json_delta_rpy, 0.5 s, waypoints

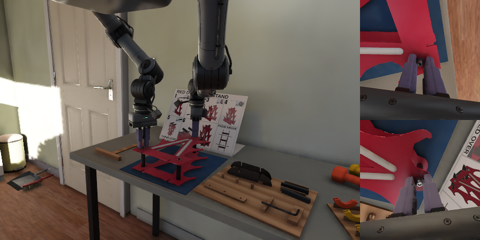R 464 -1 100, 0 0 -100, 88 48 0, 16. L 210 84 100, 0 0 -100, -90 44 0, 16. Base. Camera -415 -477 400, 82 52 -24, 54 -84 4

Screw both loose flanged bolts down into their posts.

{"right": {"position": {"x": 0.2, "y": -1.4, "z": -1.1}, "rotation": {"roll": 0.5, "pitch": 0.3, "yaw": 61.2}}, "left": {"position": {"x": 0.1, "y": 0.5, "z": -0.8}, "rotation": {"roll": 0.0, "pitch": 0.2, "yaw": 61.0}}, "base": {"forward": -0.3, "left": 0.2, "turn_left": 0.0}}
